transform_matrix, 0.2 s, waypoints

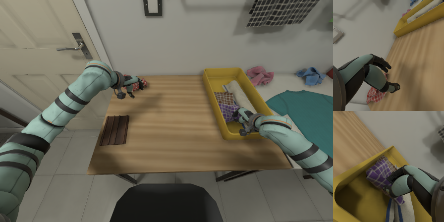R 463 -340 45, 21 1 -98, 98 3 21, 0, tips 12 37 102, 18 48 105, 4 50 105. L 550 137 148, 11 -8 -99, -81 56 -14, 44, tips 12 -11 105, 18 -68 105, 3 -68 105. Base. Head 0 46. Camera 142 -1 551, 59 0 -80, 0 -100 0
right matrix: -0.031 0.977 0.209 0.463 1.000 0.030 0.006 -0.340 0.000 0.209 -0.978 0.045; gripper: 0.000; thumb: 0.012 0.037 0.102; index: 0.018 0.048 0.105; middle: 0.004 0.050 0.105
left matrix: -0.569 -0.814 0.114 0.550 -0.822 0.564 -0.077 0.137 -0.001 -0.138 -0.990 0.148; gripper: 0.044; thumb: 0.012 -0.011 0.105; index: 0.018 -0.068 0.105; middle: 0.003 -0.068 0.105
base: 0.000 0.000 0.000
head: -0.001 0.799

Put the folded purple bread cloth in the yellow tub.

right matrix: -0.031 0.984 0.174 0.453 0.999 0.032 -0.002 -0.340 -0.008 0.174 -0.985 0.039; thumb: 0.017 0.062 0.087; index: 0.016 0.029 0.095; middle: 0.004 0.040 0.100
left gripper: 0.045; thumb: 0.013 -0.011 0.105; index: 0.018 -0.067 0.105
